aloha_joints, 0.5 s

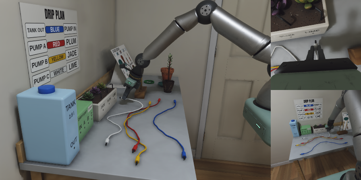R joints 20 52 8 84 -9 20 -1, 711 -163 55, 41 -5 -91, -14 -99 0, 12. Torso joints 552. Base. Camera 498 887 435, 14 -94 -30, -99 -15 2
[0.351, 0.903, 0.146, 1.473, -0.151, 0.351, -0.012, 0.11, 0.552, 0.000, 0.000, 0.000]

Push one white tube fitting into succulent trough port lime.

[0.404, 0.953, 0.225, 1.399, -0.175, 0.389, -0.125, 0.00, 0.552, 0.000, 0.000, 0.000]
